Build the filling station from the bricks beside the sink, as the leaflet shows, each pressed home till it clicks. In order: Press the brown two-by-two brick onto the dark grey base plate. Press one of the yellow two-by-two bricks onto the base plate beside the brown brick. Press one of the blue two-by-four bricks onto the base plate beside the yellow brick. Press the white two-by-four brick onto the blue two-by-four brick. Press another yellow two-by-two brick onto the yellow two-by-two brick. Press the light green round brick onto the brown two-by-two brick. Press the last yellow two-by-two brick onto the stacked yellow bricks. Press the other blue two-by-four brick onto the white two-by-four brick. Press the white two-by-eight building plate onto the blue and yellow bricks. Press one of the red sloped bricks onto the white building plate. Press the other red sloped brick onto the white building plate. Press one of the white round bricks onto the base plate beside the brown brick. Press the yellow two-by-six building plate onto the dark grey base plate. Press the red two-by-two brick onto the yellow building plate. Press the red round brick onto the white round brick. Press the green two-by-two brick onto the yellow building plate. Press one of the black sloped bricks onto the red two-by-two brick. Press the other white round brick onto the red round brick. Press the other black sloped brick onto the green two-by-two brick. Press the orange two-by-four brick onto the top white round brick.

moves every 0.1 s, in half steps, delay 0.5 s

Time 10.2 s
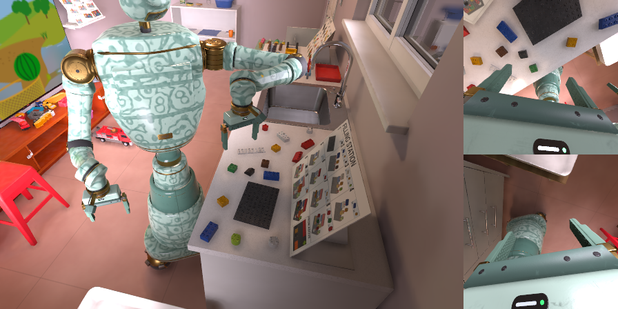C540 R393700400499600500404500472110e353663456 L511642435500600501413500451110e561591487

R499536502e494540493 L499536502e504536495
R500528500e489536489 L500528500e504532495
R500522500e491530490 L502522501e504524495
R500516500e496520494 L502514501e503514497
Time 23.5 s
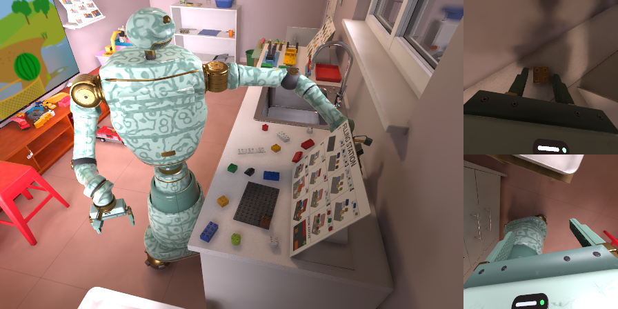C540 R393717400499600500404499472110e351684454 L630686439533581451417500444048e566615514

L500500500500500500490
L500486500500500500490
L499460502500500500490
L502446522
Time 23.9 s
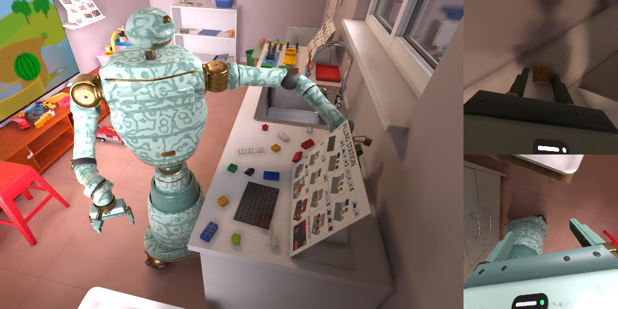C540 R393717400499600500404499472110e351683454 L630686439533581451417500444032e566615514

L505454561
L500468593
L481484609e473496601
L454492606e458500612
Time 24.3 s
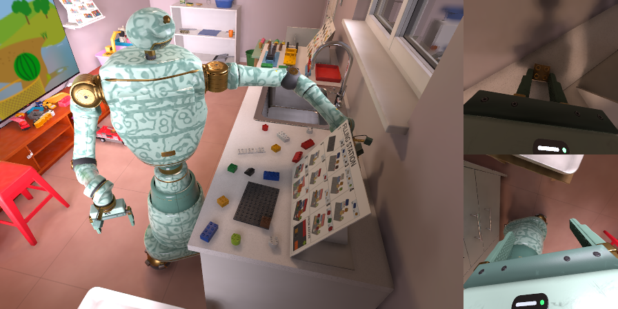C540 R393717400499600500404499472110e351683454 L630684439533581451417500444030e566614515

L424494590e449498609
L400496569499502502500
L384498549501506503500
L378496534503512503500e442486571
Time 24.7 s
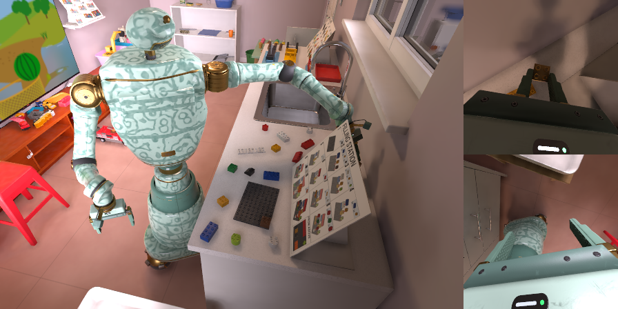C540 R393717400499600500404500472110e351683454 L630675454534581451417501444030e564612527

L373496523503518503500e444488561
L373496514503522503500e450486548
L369496502503526503500e455486540
L378496475505528504500e483492515
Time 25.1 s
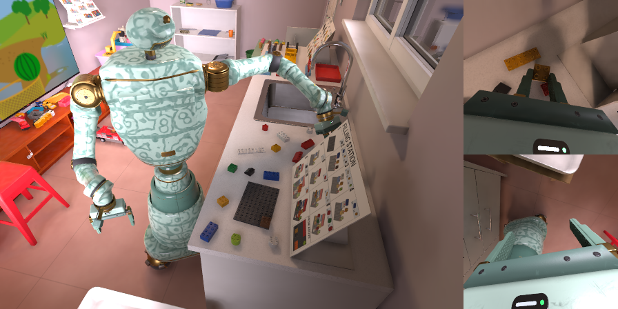C540 R393717400499600500404500472110e351684454 L613674472534580451417501444030e553611551

L395496439505530504500e522494483
L416496409503532503500e555502451
L439496390501534503500e573514422
L453496383499534502500
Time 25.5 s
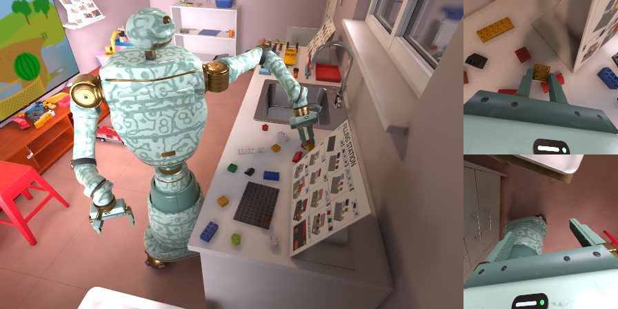C540 R393717400499600500404499472110e351684454 L585673477526582449410501456030e540607565

L456496382499532502500
L456496382498532499500
L456496382496532498500
L452496385496530500500
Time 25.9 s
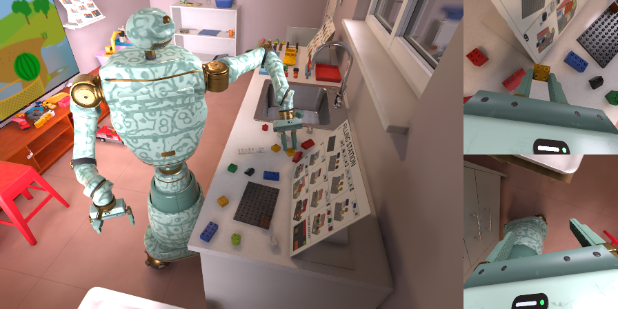C540 R393717400499600500404500472110e351684454 L565672462513584447403501477030e543607562

L449498388496528500500
L450502391496526500500
L453506398496522500500e509508394
L461520417496518500500
